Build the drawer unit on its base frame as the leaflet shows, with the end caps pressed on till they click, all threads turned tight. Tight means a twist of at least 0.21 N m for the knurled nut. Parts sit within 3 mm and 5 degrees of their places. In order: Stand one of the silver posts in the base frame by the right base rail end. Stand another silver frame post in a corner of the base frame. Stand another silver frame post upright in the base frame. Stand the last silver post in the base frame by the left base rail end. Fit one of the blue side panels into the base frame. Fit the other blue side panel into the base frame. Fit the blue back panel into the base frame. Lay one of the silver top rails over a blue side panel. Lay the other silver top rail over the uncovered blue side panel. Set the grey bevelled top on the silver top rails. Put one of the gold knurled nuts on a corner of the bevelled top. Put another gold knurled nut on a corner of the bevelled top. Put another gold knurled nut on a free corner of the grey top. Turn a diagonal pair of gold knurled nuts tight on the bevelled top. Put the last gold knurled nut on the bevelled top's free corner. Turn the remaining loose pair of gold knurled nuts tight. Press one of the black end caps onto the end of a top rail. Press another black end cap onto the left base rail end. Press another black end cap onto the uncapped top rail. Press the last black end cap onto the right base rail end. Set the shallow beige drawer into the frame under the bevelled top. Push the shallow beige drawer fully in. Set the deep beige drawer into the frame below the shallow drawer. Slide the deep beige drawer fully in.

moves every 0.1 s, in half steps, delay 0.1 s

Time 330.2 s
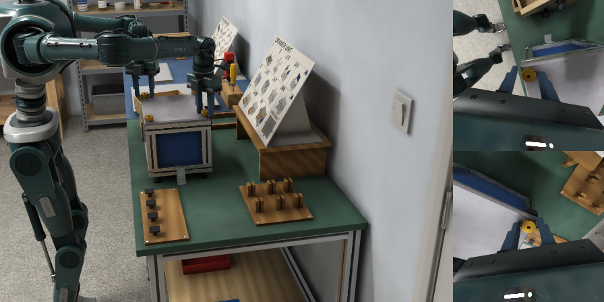C524 R482647660501600502582500443037e424583611 L426648707501600500598499479044e406602779

R500500500500384500500
R500500500500382500500
R500500500500384500500e500502500
R500500500500384500500
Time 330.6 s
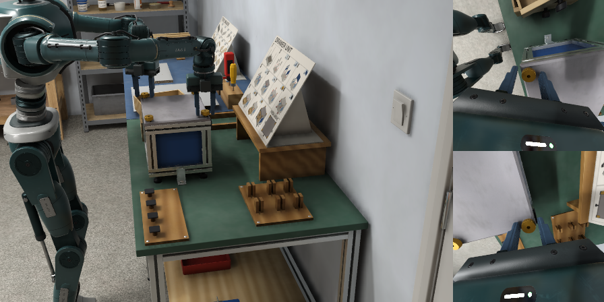C524 R482647660501600502597499523037e424584611 L426648707501600500598499479044e406602779

R500500500500384500500
R500500500500382500500e498498499
R501500498500382500500
R502500501500382500500
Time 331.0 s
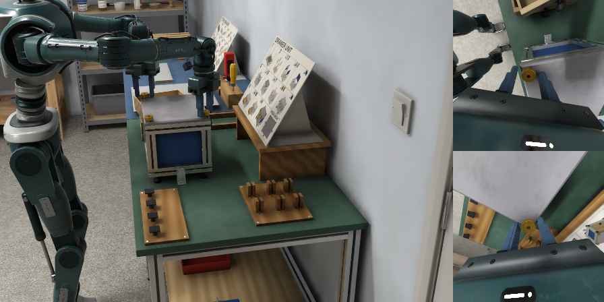C524 R482647660500600502549498587037e424584611 L426648707501600500598499479044e406602779

R500502500500384500500
R500500500500384500500e500500500
R500500500500392500500
R499500502500430500500
